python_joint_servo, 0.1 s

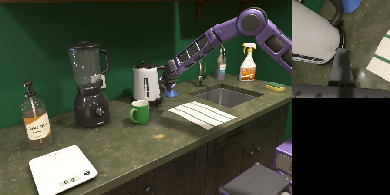R joints -27 41 -2 88 -62 34 -36, 684 183 74, 66 -25 -71, -73 -43 -53, 0. Torso joints 78. Camera -208 887 470, 78 -53 -34, -57 -82 -4
arm.servo_j([-0.471, 0.715, -0.032, 1.529, -1.084, 0.592, -0.632])
arm.gripper.move(0.000)
torso.move(0.078)

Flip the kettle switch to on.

arm.servo_j([-0.482, 0.746, -0.047, 1.524, -1.101, 0.578, -0.597])
